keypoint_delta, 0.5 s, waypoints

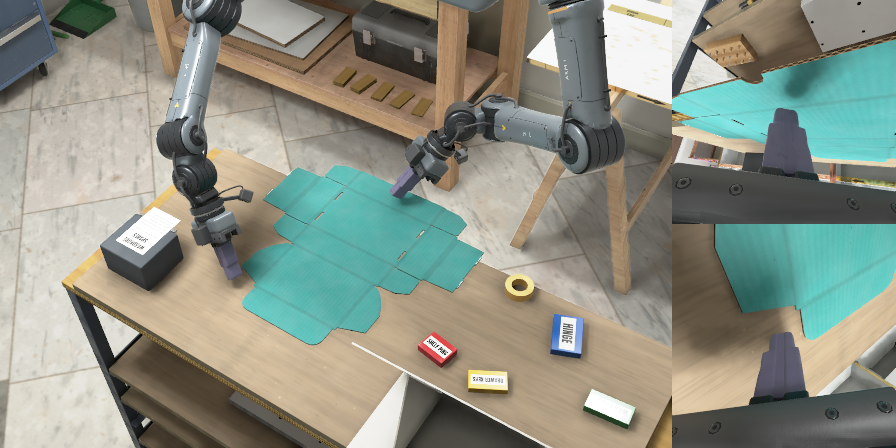R -286 1332 1162, 29 81 -51, 67 -56 -50, 0. L 59 1327 1371, -64 75 -19, 28 0 -96, 0. Base. Camera 1380, -4 72 69, 100 6 0

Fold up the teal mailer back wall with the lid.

R509508498510492492509490494 L502510501500500500500500500
